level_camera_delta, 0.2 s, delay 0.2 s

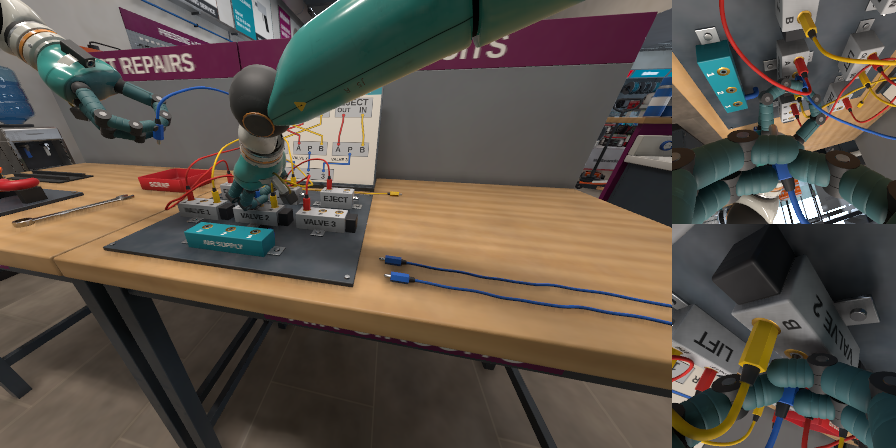R -156 150 439, -32 70 64, -67 32 -67, 0, tips 0 -9 130, 12 -1 128, -12 12 132. L -292 23 400, 75 66 4, 22 -31 93, 0, tips 0 11 130, 12 0 127, -12 -10 132. Base. Head 0 26. Camera 1058, 0 43 90, 100 0 0

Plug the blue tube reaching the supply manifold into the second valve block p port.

R504512494489500495500t500518486i500492494m500482490 L500499500500500500501t500488491i500498502m500517488 B500500500
